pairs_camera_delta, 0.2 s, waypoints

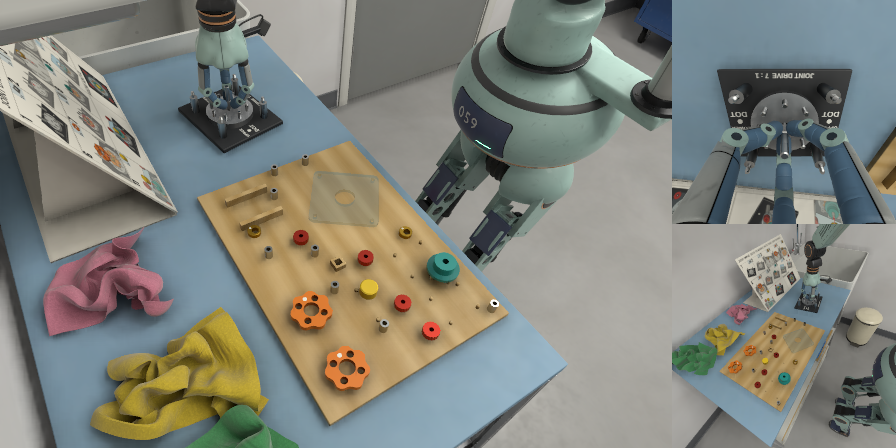R -202 -233 908, -6 64 77, 21 76 -61, 6, tips 0 -10 147, 10 6 146, -10 6 146. Base. Camera 606, 6 -64 -77

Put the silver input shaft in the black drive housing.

position x=+0 y=+2 z=+3 rotation rx=+0.0 ry=+0.0 rz=+0.0 grip=-6 thumb thumb_x=+0 thumb_y=+4 thumb_z=-2 index index_x=-5 index_y=-3 index_z=-3 middle middle_x=+5 middle_y=-3 middle_z=-3
